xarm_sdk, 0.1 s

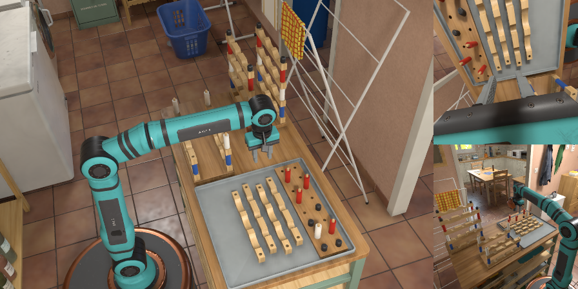R 623 139 1078, 0 1 -100, -95 -32 0, 42. Base. Camera 610 -987 2300, -9 70 -71, 100 4 -8
arm.set_servo_cartesian([623.0, 138.6, 1078.3, 179.9, 0.5, -71.3])
arm.set_gripper_position(322)
base.move(0.0, 0.0, 0.0)

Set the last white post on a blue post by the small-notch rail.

arm.set_servo_cartesian([668.9, 91.5, 1057.6, 180.1, 0.1, -71.3])
